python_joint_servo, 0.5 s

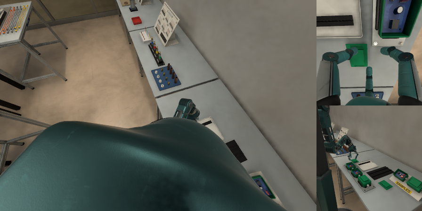R joints 0 4 99 -36 -90 -108, 424 -61 73, 2 4 -100, -25 97 3, 65, tips 0 -41 153, 35 20 153, -36 21 153. Torso joints 836. Base. Camera 86 26 859, 39 19 -90, 43 -90 0
arm.servo_j([0.004, 0.068, 1.726, -0.636, -1.573, -1.890])
arm.gripper.move(0.065)
arm.move_thumb(0.000, -0.041, 0.153)
arm.move_index(0.035, 0.020, 0.153)
arm.move_middle(-0.036, 0.021, 0.153)
torso.move(0.836)
base.move(0.000, 0.000, 0.000)

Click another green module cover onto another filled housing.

arm.servo_j([-0.024, 0.275, 1.360, -0.648, -1.447, -1.771])
arm.move_index(0.035, 0.021, 0.153)
